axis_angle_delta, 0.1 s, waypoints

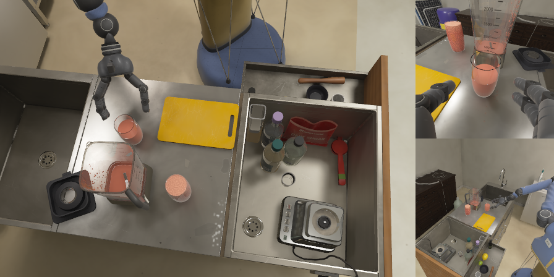R 339 -783 1002, 72 -39 -57, -48 -88 0, 111, tips 0 -68 177, 15 65 178, -15 65 179. Camera 913 -792 2041, -30 15 -94, 60 80 -6

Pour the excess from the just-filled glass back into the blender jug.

position: -0.2 0.0 -0.2; rotation: 0.27 0.93 0.24 0.8; gripper: 9.4; thumb: 0.0 0.7 0.0; index: 0.0 -0.5 0.0; middle: 0.0 -0.5 0.0
